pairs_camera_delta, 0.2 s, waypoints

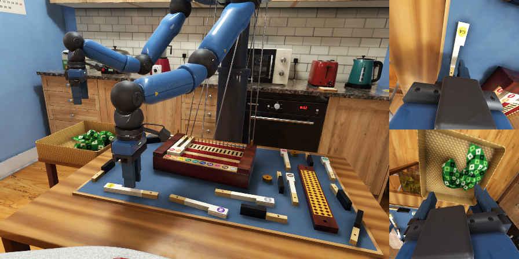R -473 -129 1017, -3 94 34, -15 -34 93, 94. L -164 134 646, -3 94 33, 21 -32 92, 22. Base. Camera 401, 3 -94 -33

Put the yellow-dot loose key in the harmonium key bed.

R: position x=+1 y=+2 z=+2 rotation rx=+0.1 ry=+0.0 rz=-0.1 | L: position x=+0 y=+4 z=+2 | base forward=-1 left=+0 turn_left=+0.0
